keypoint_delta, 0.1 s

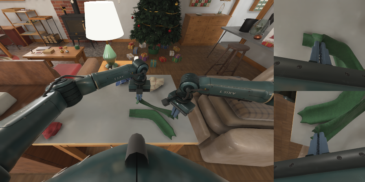R 194 452 282, 0 100 0, -54 1 84, 3. L 14 453 394, 0 100 -1, 100 0 -2, 4. Base. Head 0 45. Camera 1320, 0 71 71, 100 0 0

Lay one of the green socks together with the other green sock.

R498517498503499497498499505 L497517498495501500504501500 B500500500
